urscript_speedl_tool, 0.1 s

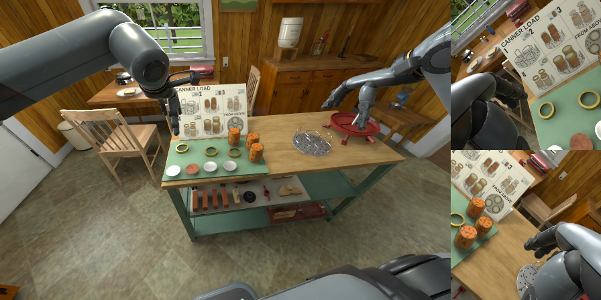R 338 216 387, -1 100 1, -25 -1 97, 96, tips 17 -13 122, 29 106 124, 6 107 125, -18 107 121. L -158 252 415, -1 100 1, 25 1 -97, 96, tips 17 13 122, 29 -106 123, 6 -107 125, -18 -107 121. Base. Head -14 43. Camera 570, 0 67 74, 100 0 0

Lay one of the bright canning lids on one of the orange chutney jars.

speedl(in_tool([0.000, 0.000, 0.000, 0.00, 0.00, 0.00]), a=5) # right
rq_move(0) # right
set_thumb([0.000, 0.000, 0.000]) # right
set_index([0.000, 0.000, 0.000]) # right
set_middle([0.000, 0.000, 0.000]) # right
set_ring([0.000, 0.000, 0.000]) # right
speedl(in_tool([-0.007, -0.002, 0.002, 0.00, 0.00, 0.00]), a=5) # left
rq_move(0) # left
set_thumb([0.000, 0.000, 0.000]) # left
set_index([0.000, 0.000, 0.000]) # left
set_middle([0.000, 0.000, 0.000]) # left
set_ring([0.000, 0.000, 0.000]) # left
set_base([0.204, 0.004, 0.49])
set_head([0.00, 0.00])
